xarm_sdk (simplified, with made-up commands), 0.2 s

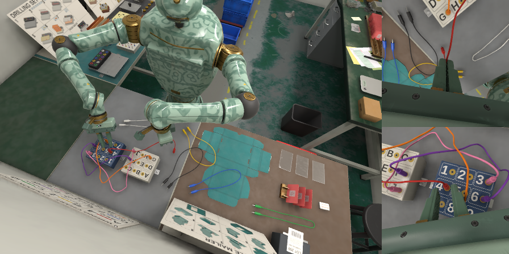R 609 -146 102, 51 29 -81, 50 -87 0, 21. L 522 109 201, 0 0 -100, -77 -64 0, 2. Base. Camera 761 273 875, -44 -11 -89, -36 93 6
right.set_servo_cartesian([609.1, -145.7, 102.5, 179.9, -36.1, 29.8])
right.set_gripper_position(166)
left.set_servo_cartesian([522.5, 109.2, 201.4, 179.9, 0.2, -50.1])
left.set_gripper_position(14)
base.move(0.0, 0.0, 0.0)

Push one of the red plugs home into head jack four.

right.set_servo_cartesian([577.2, -156.8, 137.2, 179.9, -36.1, 30.3])
left.set_servo_cartesian([522.4, 109.2, 201.3, 180.0, 0.2, -50.0])
left.set_gripper_position(4)
base.move(0.1, 0.2, 0.0)
